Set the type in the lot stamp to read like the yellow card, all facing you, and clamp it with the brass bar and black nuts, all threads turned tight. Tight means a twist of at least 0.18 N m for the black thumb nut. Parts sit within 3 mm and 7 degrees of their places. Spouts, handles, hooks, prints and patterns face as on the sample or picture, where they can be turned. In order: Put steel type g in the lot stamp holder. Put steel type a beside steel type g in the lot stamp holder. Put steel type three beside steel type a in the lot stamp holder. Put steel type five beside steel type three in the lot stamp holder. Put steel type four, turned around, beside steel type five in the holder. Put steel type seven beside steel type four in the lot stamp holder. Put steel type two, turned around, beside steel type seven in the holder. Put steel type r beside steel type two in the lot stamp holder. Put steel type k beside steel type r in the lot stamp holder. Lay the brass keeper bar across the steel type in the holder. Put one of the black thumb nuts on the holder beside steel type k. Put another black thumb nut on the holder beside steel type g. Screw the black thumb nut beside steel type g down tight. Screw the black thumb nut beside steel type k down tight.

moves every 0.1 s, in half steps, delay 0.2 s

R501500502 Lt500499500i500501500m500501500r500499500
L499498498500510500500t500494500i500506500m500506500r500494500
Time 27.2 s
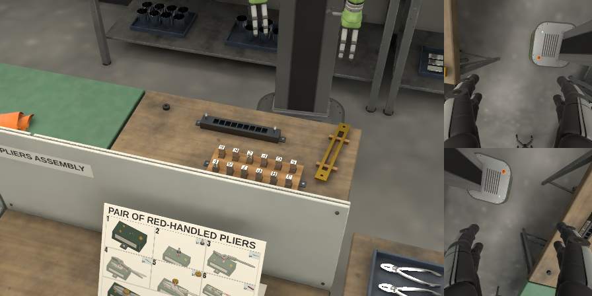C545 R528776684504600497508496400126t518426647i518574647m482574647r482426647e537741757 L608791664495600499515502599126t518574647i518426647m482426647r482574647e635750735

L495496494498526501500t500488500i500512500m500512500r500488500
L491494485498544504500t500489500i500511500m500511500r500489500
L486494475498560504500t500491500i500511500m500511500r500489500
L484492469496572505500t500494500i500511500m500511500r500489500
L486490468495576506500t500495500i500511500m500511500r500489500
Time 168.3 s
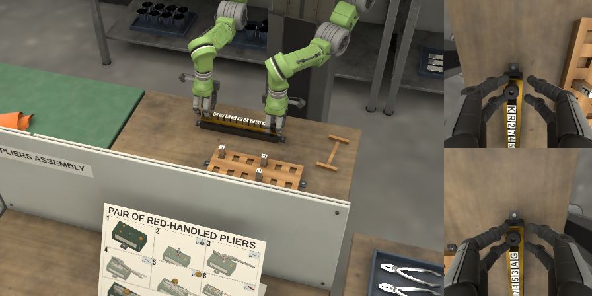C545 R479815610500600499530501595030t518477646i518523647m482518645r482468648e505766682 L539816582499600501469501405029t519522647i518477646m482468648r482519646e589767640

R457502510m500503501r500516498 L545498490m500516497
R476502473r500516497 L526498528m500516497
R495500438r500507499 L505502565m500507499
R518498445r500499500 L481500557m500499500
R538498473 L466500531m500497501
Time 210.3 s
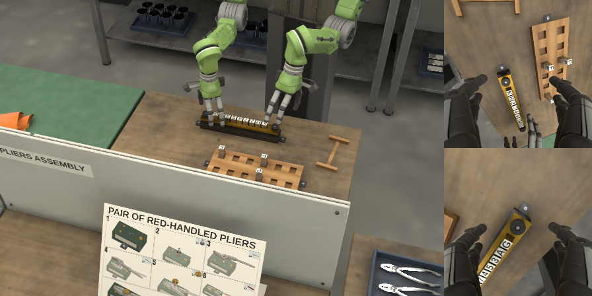C545 R484817607500600500470500596104t519439647i518560647m482573647r482426647e505767680 L543795580483597483448476418105t518561647i518440646m482426647r482574647e596765647

Rm500496500r500504500
Rm500496500r500504500
Rm500496500r500504500
Rm500496500r500504500 Lm500501500r500499500
Rm500496500r500504500 Lm500503500r500497500
Rm500496500r500504500 Lm500504500r500496500
Rt500507500i500492500 Lm500504499r500496500
Rt500523502i500479502 Lm500504499r500496500
Rt500532501i500480501 Lm500503500r500496500
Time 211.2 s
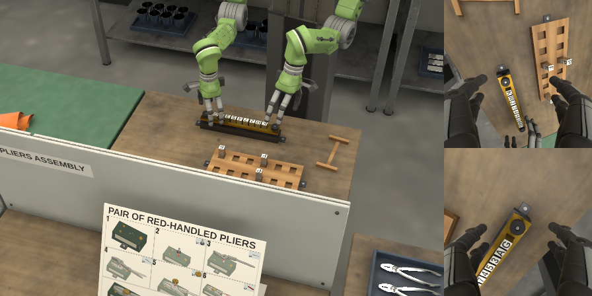C545 R484817607500600500471500596104t519440647i518559647m482562647r482439647e505767680 L543795580483597483448476418105t518561647i518440646m482430647r482570647e596765647

Rt500534497i500480500 Lm500503500r500496500
Rt500533493i500480498 Lm500504500r500496500
Rt500528492i500480497 Lm500505500r500496499
Rt500527490i500481496 Lm500504500r500497499
Rt500530484i500481494
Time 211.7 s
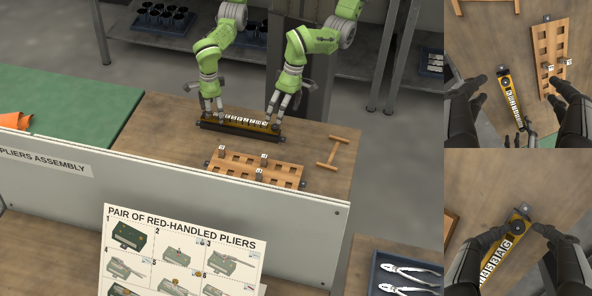C545 R484816607500600500470501595026t519484646i518526647m482561647r482439647e505767680 L543795580483597483448476418104t518560647i518440646m482437647r482562647e596765647

Ri500482493
hold
Rt499525485i500480493
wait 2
R504504495512508503500
R508504481522514506500
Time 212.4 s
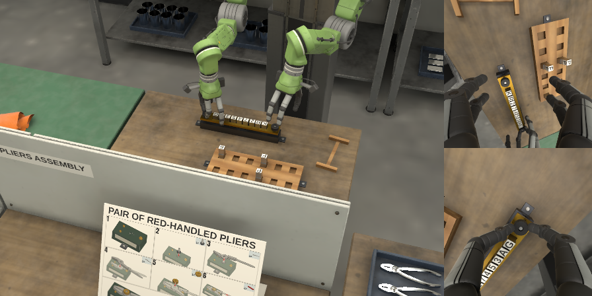C545 R484816606500600499470501595020t518487645i518524646m482561647r482439647e505767680 L543795579483597483448476418104t518560647i518440646m482439647r482561646e596765648

R508502484516516505500
R504500492507514502500t500519489i500474492
R503500498501514502500t500517490i500471491
R503500498500514500500t500516490
R503498498499514498500
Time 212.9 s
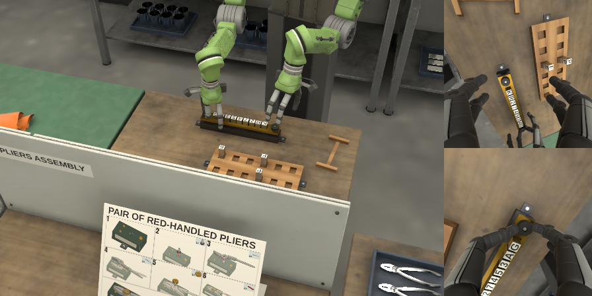C545 R484817604498599511479489597020t518494642i518530647m482561647r482439647e504765671 L543795580483597483447476418104t518560647i518440646m482439647r482561646e596765648

R502498496499514498500 L501498502
hold
R502498499498504501500
hold
hold
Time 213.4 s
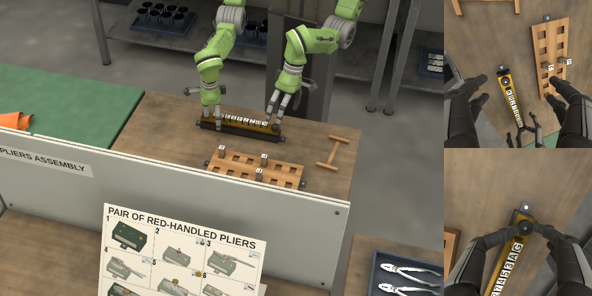C545 R484817603499599511490489599020t517495642i518531647m482561647r482439647e503765670 L543795580483597483448476418104t518560647i518440646m482439647r482561646e596765648

R503498498499506498500
R502498496499510498500
R502498496500514500500
R500498497498514501500
R500498497498514501500
